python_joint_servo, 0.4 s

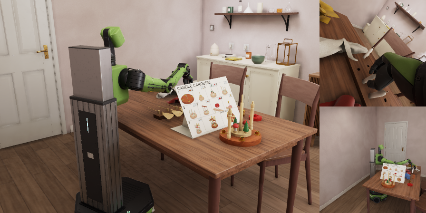R joints 67 -3 45 -72 -11, 780 -124 76, 7 -9 -99, 98 20 5, 18, tips 15 30 124, 23 63 125, 7 62 125, -10 40 66. Torso joints 498. Base. Camera -1298 -1251 672, 79 53 -30, 55 -83 -2
arm.servo_j([1.175, -0.051, 0.779, -1.255, -0.193])
arm.gripper.move(0.018)
arm.move_thumb(0.015, 0.030, 0.124)
arm.move_index(0.023, 0.063, 0.125)
arm.move_middle(0.007, 0.062, 0.125)
arm.move_ring(-0.010, 0.040, 0.066)
torso.move(0.498)
base.move(0.000, 0.000, 0.000)

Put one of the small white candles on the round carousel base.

arm.gripper.move(0.007)
arm.move_thumb(0.015, 0.035, 0.124)
arm.move_index(0.023, 0.057, 0.125)
arm.move_middle(0.007, 0.055, 0.125)
